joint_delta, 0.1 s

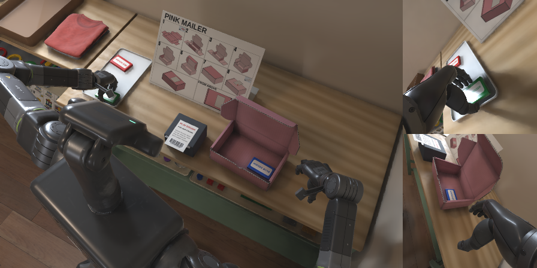R joints 42 47 -35 95 75 -71 -27, 500 -242 877, 0 0 -100, 59 81 0, 83, tips 15 -2 124, 21 95 125, 4 96 125, -12 97 122, -28 97 106. L joints 54 89 -93 95 33 -25 63, 364 577 763, -4 14 -99, -97 -24 0, 53, tips 13 -9 124, 21 -78 126, 4 -77 126, -13 -77 122, -27 -79 109. Torso joints 295. Base. Camera -81 -317 1924, 40 35 -84, 67 -74 1

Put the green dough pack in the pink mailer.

R501500500500500499501499t500500500i500499500m500499500r500499500l500499500 L491503494505461508540487t502483499i500505499m500502499r500503500l500503500 B500500500
